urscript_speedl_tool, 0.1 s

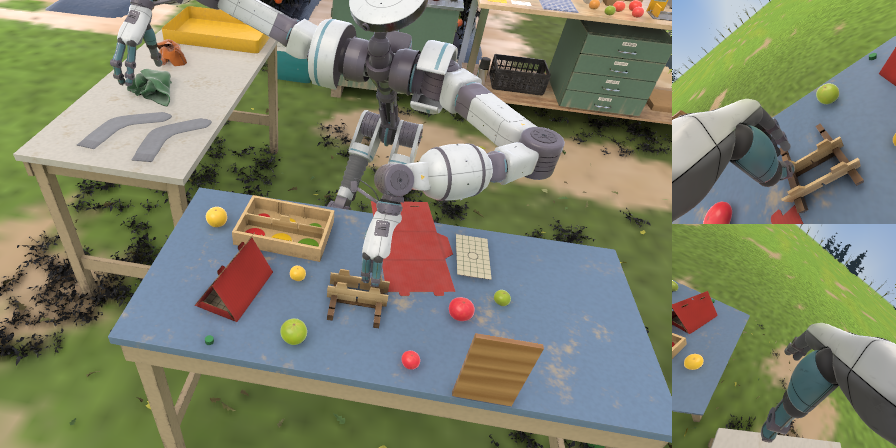R -520 656 1396, 0 100 0, -38 0 -92, 119, tips 21 -14 152, 30 130 154, 6 130 155. L 152 955 916, 0 100 0, 17 -1 99, 20, tips 22 -38 153, 30 -78 155, 6 -78 154. Base. Camera 1074, 4 65 75, 100 -6 0

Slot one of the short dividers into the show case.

speedl(in_tool([0.000, 0.000, 0.000, 0.00, 0.00, 0.00]), a=5) # right
rq_move(0) # right
set_thumb([0.000, 0.000, 0.000]) # right
set_index([0.000, 0.000, 0.000]) # right
set_middle([0.000, 0.000, 0.000]) # right
speedl(in_tool([-0.041, -0.030, 0.022, 0.00, 0.00, 0.00]), a=5) # left
rq_move(213) # left
set_thumb([0.000, 0.000, 0.000]) # left
set_index([0.000, 0.000, 0.000]) # left
set_middle([0.000, 0.000, 0.000]) # left
set_base([0.000, 0.000, 0.00])
